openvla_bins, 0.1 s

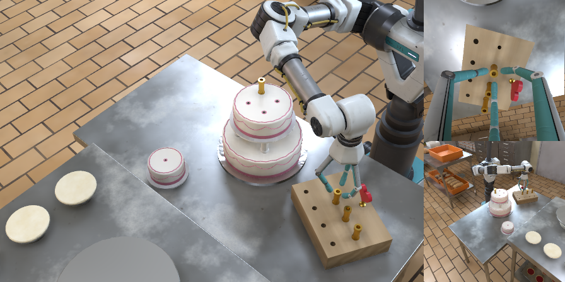R 346 130 1424, 6 67 74, 100 -4 -5, 32, tips 0 -22 199, 19 11 200, -19 11 200. Base. Camera 1292, -6 -67 -74

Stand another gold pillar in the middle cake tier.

128 131 131 128 128 128 32 128 129 128 127 128 128 129 127 128 128 128 128
